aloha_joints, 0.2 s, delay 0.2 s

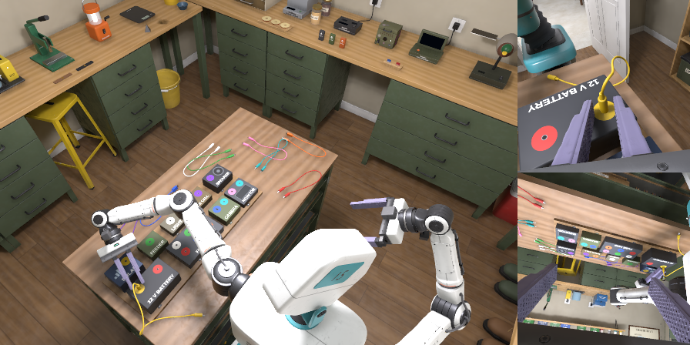R joints 85 20 -33 95 111 -96 -17, 382 21 381, -15 78 -61, -98 -19 0, 128. L joints 87 64 104 70 35 105 115, -94 550 99, -30 -80 -53, -94 34 1, 28. Torso joints 361. Base. Camera -257 -76 1325, 52 36 -77, 58 -82 1
[1.521, 1.111, 1.822, 1.218, 0.608, 1.838, 2.012, 0.22, 1.478, 0.345, -0.579, 1.652, 1.939, -1.683, -0.291, 1.00, 0.361, 0.000, 0.000, 0.000]

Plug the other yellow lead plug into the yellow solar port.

[1.731, 1.098, 1.456, 1.166, 0.681, 1.929, 1.888, 0.22, 1.484, 0.345, -0.579, 1.648, 1.943, -1.684, -0.290, 1.00, 0.358, 0.000, 0.000, 0.000]
